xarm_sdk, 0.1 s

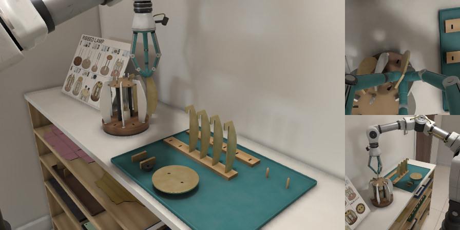R 583 104 201, 2 0 -100, -55 -84 -1, 0, tips 0 -8 199, 4 4 199, -4 4 199. Base. Camera 59 -778 478, 54 75 -39, 81 -58 -1
arm.set_servo_cartesian([582.8, 104.0, 200.6, -179.3, -0.8, -33.3])
arm.set_gripper_position(2)
arm.move_thumb(0.0, -8.0, 199.2)
arm.move_index(4.4, 3.8, 199.1)
arm.move_middle(-4.3, 3.9, 199.1)
base.move(0.0, 0.0, 0.0)

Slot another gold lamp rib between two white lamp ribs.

arm.set_servo_cartesian([574.7, 112.0, 200.6, -179.4, -0.8, -33.1])
arm.set_gripper_position(28)
arm.move_thumb(0.0, 5.6, 194.4)
arm.move_index(-9.4, -5.6, 192.1)
arm.move_middle(10.4, -5.6, 192.1)
